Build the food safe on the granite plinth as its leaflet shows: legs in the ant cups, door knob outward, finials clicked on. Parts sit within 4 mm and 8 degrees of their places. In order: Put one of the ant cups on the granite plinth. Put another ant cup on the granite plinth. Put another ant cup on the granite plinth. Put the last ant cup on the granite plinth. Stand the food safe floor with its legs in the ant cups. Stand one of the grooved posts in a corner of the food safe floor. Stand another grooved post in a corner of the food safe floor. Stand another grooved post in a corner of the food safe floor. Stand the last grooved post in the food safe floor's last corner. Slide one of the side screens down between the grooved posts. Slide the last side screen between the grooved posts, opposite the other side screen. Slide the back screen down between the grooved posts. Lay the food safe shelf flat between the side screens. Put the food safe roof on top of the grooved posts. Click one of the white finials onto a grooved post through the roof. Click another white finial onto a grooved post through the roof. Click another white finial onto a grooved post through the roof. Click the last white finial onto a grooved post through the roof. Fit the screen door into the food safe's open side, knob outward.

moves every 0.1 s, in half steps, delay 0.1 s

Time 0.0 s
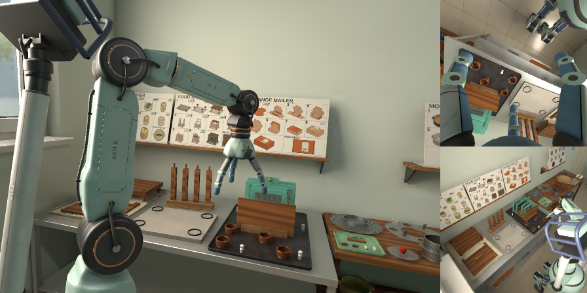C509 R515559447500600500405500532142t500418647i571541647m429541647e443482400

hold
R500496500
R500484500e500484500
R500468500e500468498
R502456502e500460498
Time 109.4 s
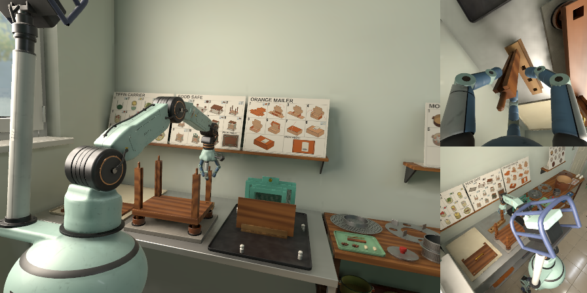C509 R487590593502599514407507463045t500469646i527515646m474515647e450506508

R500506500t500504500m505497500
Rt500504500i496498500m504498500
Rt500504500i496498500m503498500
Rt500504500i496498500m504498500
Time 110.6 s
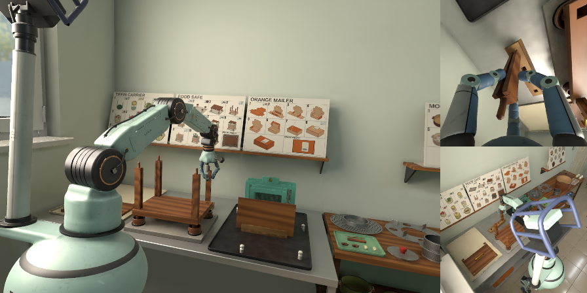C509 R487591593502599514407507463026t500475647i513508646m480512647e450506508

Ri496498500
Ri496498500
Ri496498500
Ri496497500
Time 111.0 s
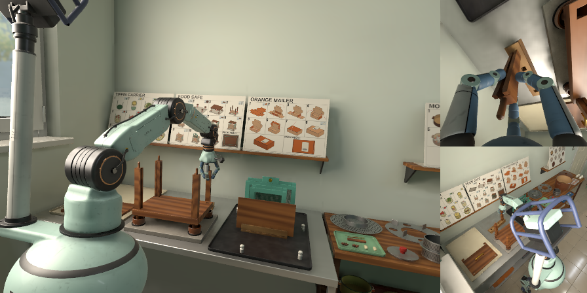C509 R487591593502599514407507463023t500475647i509505647m480512647e450506508

Ri496497500
Ri495497500
Rt500505498i494497496m507496497
Rt500511496i489494492m513492494
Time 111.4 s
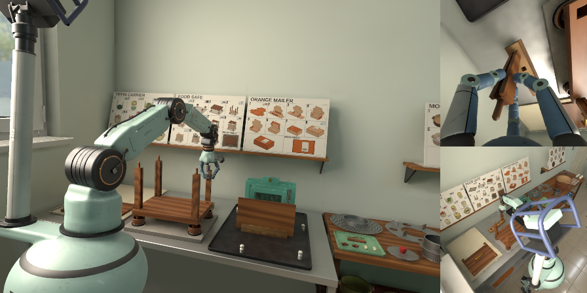C509 R487591593502599514407507463018t500476646i504502647m480511646e450506508

Rt500509497i492495493m512493495
Rt500510496i492495494m512492494
Rt500511495i490494493m513491493
Rt500512495m513490493
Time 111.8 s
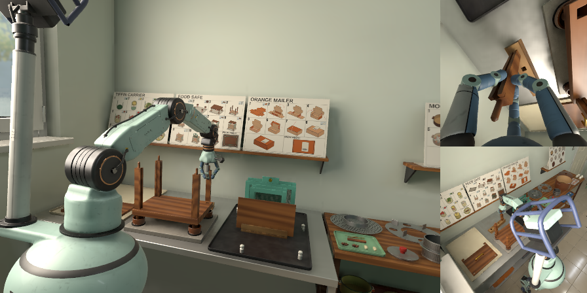C509 R487591593502599514407507463013t500478646i502501644m483511646e450506508

hold
Rt500512495i489494493m514489492
R500488500t500513495
R500474500m514488492
R500466500i489494492m515488491
R500466500t500514494i488493491m516487490
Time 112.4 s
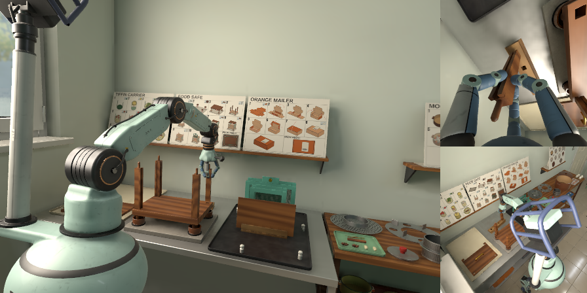C509 R487587593502599514407507463013t500478646i502501644m483511646e450505508

R500468496500512502500t500516492i486492489m518486488
R500470490498528504500
R503476482496546506500i487492490
R503480478496560508500m518485489
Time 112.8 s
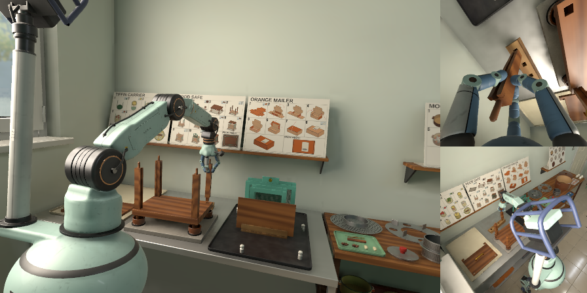C509 R487580591502599512403505478012t500479646i502501644m484511645e450502506

R503484476496566508500
R501484474496570508500
R501484474496570508500
R503484474494568506500
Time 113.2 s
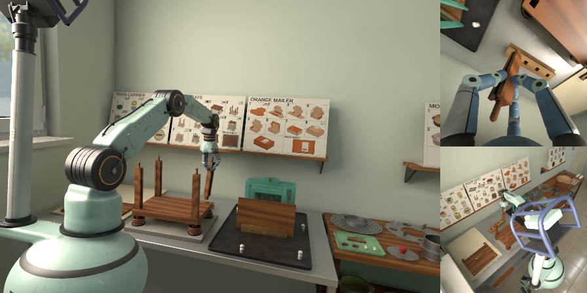C509 R487577586502600509404499529012t500479646i502501644m484511645e450497504

R503484474494568506500i487493491m518484488
R503484476494568506500
R503484474494570504500
R501484474494570502500
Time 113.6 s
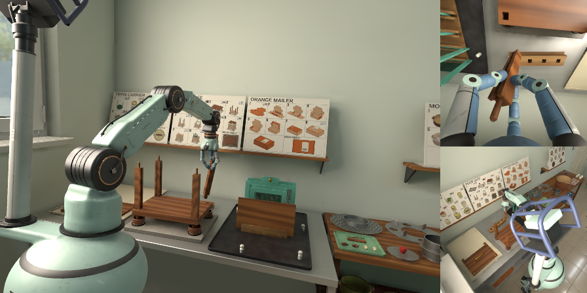C509 R488573580501600503432498573012t500479646i502501644m484511645e450495501

R501482476494570502500
R501484474494570502500t500516492i488493492
R503484474494568502500
R503484476494568500500
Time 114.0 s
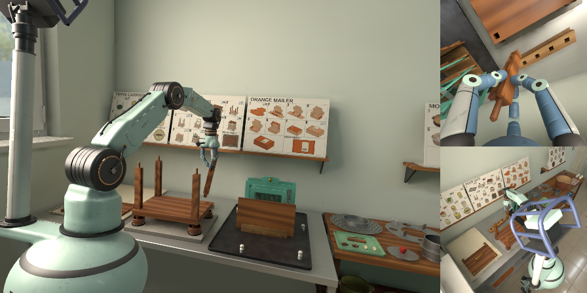C509 R489570574500600499479501598013t500479646i502501644m484511645e449491499

R503486476494570498500
R503484474492570498500
R503482474492570498500t500517492m517483488
R503484474494570498500
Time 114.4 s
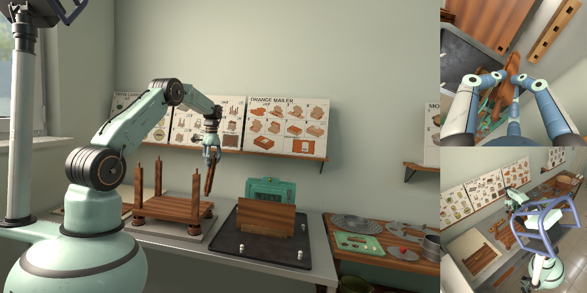C509 R489566568499600494532506595012t500479646i502501644m484511645e449489497

R501484474494568496500
R501484474492568496500i489494492
R501484476492570496500
R503486476492568494500
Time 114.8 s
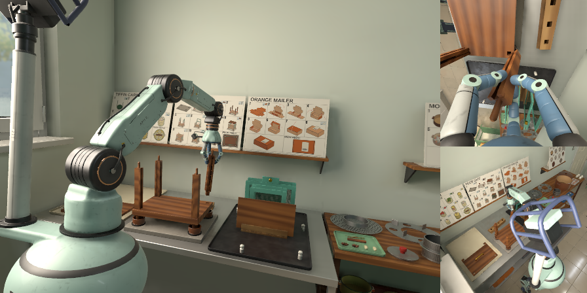C509 R490563563498600490576508565012t500479646i501501644m483510646e449486494

R503494478492560494500
R501504482494546496500
R500518490496526496500
R500526496498508498500i490494493m518482487
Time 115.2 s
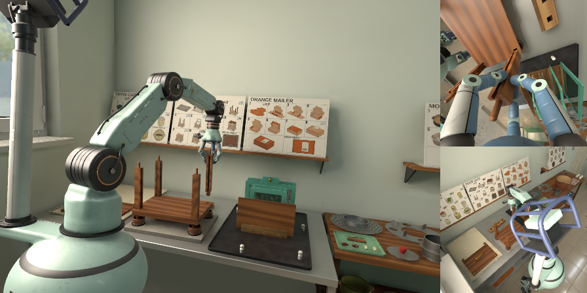C509 R490563558497599487595506529012t500479646i501501644m483510646e449485493

R500522500500502500500
hold
hold
hold
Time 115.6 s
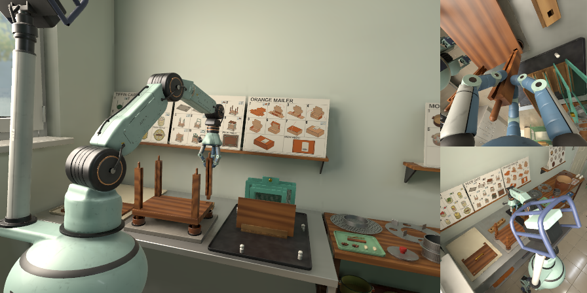C509 R490566558498599486596506527012t500479646i501501644m483510645e449485494

hold
R500500502
R500504504496500502500
R500508506492498502500i491495494m517482487
R502510508492498502500
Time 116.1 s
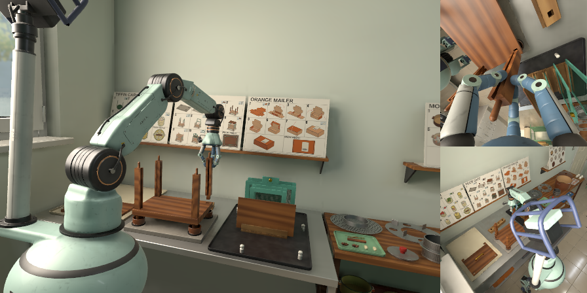C509 R490567558497599484596507528012t500479646i501501644m483510645e450488495

R500510506494500502500
R500512502
R500510500
R500510500
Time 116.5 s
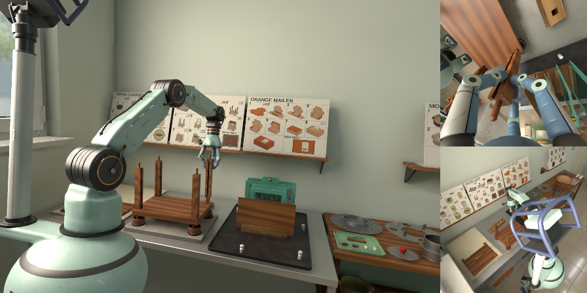C509 R490569559496598481596509528013t500479646i501501644m483510645e451491498

R498510500
R498512500
R500512500
R500510500
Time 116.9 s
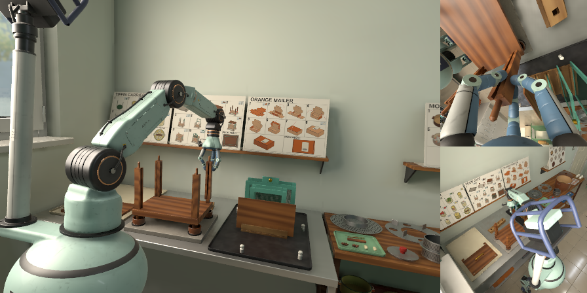C509 R490572559496598481596509528013t500479646i501501644m483510645e451491498

R500510500
R500510500
R500510500
R500510500
